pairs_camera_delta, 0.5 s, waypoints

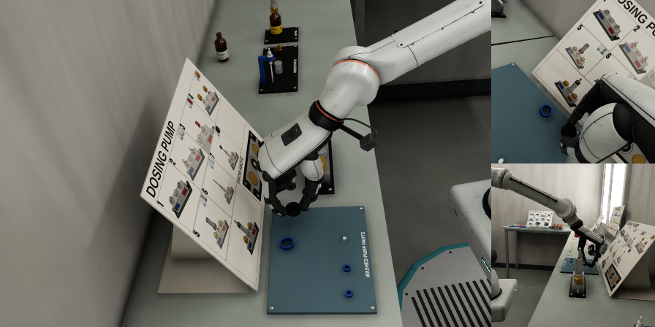R 93 85 1014, 13 75 65, -98 21 -5, 11, tips 21 43 176, 22 87 178, 9 62 94, -14 58 84, -30 58 75. Camera 793, -14 -75 -65

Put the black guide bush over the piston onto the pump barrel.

position x=+13 y=-115 z=-15 rotation rx=-0.1 ry=-0.3 rz=-0.4 grip=-11 thumb thumb_x=+1 thumb_y=+14 thumb_z=-4 index index_x=+2 index_y=-13 index_z=-4 middle middle_x=+0 middle_y=+1 middle_z=-4 ring ring_x=-1 ring_y=+1 ring_z=-4 little little_x=+0 little_y=+1 little_z=-3
